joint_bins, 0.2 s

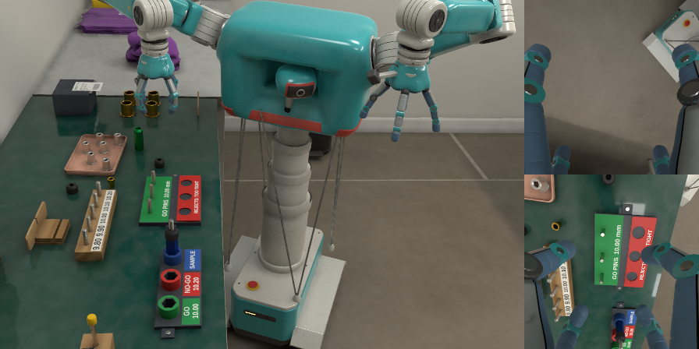R joints 116 66 -91 100 117 -88 -16, 458 -230 240, 1 0 -100, 32 95 0, 79, tips 0 -50 123, 43 0 123, 0 43 123, -43 0 123. L joints 127 72 -102 84 -58 98 -56, 479 327 321, 0 0 -100, 0 -100 0, 126, tips 0 73 123, 73 0 123, 0 -73 123, -73 0 123. Torso joints 344. Base. Camera 1538 347 820, -81 -23 -54, -31 95 5

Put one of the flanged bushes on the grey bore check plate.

122 149 117 139 122 136 129 122 128 132 128 122 128 128 128 122 128 134 128 128 128 128 128 128 128 127 128 255 128 128 128 128 128 128 128 128 128 128 128 128 129 128 128 128
